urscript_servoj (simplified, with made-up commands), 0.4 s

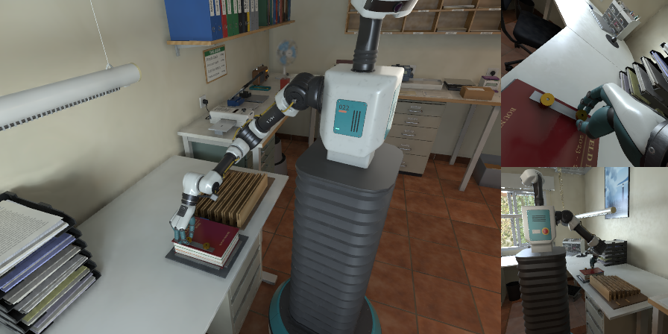R joints -16 47 96 45 -42 1, 379 -462 97, 0 1 -100, 100 7 0, 17, tips 14 30 124, 25 62 125, 6 62 125, -10 41 57, -22 41 52. Torso joints 439. Base. Camera 882 180 864, -71 -48 -51, -54 84 -4
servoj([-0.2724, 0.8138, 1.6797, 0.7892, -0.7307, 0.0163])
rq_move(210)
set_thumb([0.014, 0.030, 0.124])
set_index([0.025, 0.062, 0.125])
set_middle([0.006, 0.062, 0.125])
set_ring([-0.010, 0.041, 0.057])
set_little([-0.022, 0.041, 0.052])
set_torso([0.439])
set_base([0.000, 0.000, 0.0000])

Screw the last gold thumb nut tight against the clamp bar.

servoj([-0.2140, 0.5696, 1.7035, 0.0750, -1.0037, 0.8716])
rq_move(249)
set_thumb([0.018, 0.051, 0.117])
set_index([0.022, 0.050, 0.121])
set_middle([0.006, 0.053, 0.121])
set_ring([-0.010, 0.042, 0.057])
set_little([-0.021, 0.041, 0.051])
set_base([0.000, 0.000, -0.0003])
